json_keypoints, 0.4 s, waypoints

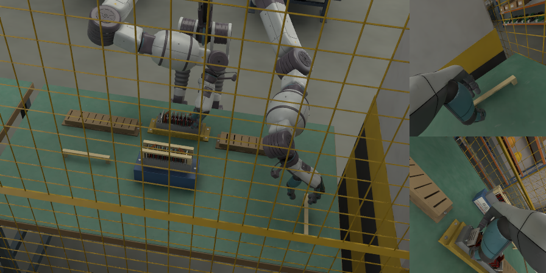R 599 56 79, 1 -35 -94, 100 1 0, 31, tips 22 23 153, 22 92 155, 9 55 80. L 909 489 70, 0 3 -100, -5 -100 -3, 42, tips 22 -27 153, 30 -90 155, 6 -90 154. Base. Camera 2002 209 1420, -70 -5 -71, -14 99 6
{"right": {"points": [598.0, 98.4, 191.4, 573.4, 55.7, 79.1, 624.0, 56.2, 79.2], "thumb": [21.7, 22.6, 152.9], "index": [21.7, 92.3, 154.6], "middle": [9.0, 55.1, 80.3]}, "left": {"points": [908.9, 485.2, 190.0, 907.1, 457.7, 69.1, 910.4, 520.0, 71.0], "thumb": [21.6, -26.7, 153.1], "index": [29.9, -89.6, 154.6], "middle": [5.5, -89.5, 154.3]}, "base": [0.0, 0.0, 0.000]}

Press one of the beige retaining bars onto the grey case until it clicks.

{"right": {"points": [599.2, 88.5, 241.4, 570.4, 46.0, 129.0, 629.7, 46.1, 129.4], "thumb": [21.7, 16.0, 152.9], "index": [21.7, 100.0, 154.6], "middle": [9.0, 54.1, 88.6]}, "left": {"points": [951.6, 508.5, 192.0, 950.1, 481.7, 70.9, 953.7, 544.2, 73.2], "thumb": [21.8, -26.2, 153.1], "index": [29.9, -90.0, 154.8], "middle": [6.1, -88.9, 154.3]}, "base": [-0.1, -0.1, 0.000]}
